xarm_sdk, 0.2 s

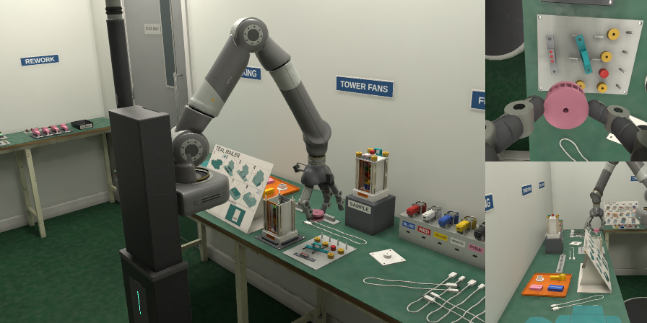R 450 -186 187, 0 0 -100, 100 1 0, 44, tips 0 -35 176, 30 94 176, 0 32 178, -30 94 176. Base. Camera -709 -1259 881, 59 75 -31, 78 -63 -4
arm.set_servo_cartesian([450.0, -185.9, 186.6, 179.9, 0.1, 90.4])
arm.set_gripper_position(248)
arm.move_thumb(0.0, -35.3, 175.8)
arm.move_index(30.3, 94.1, 175.9)
arm.move_middle(0.0, 32.5, 177.8)
arm.move_ring(-30.3, 94.4, 175.7)
base.move(0.0, 0.0, 0.0)

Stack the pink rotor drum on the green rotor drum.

arm.set_servo_cartesian([453.7, -135.0, 201.3, 180.1, -0.2, 90.4])
arm.set_gripper_position(165)
arm.move_thumb(0.0, -24.5, 173.1)
arm.move_index(30.3, 94.2, 175.8)
arm.move_middle(0.0, 15.5, 172.8)
arm.move_ring(-30.3, 95.3, 175.5)
base.move(-0.2, 0.0, 0.0)
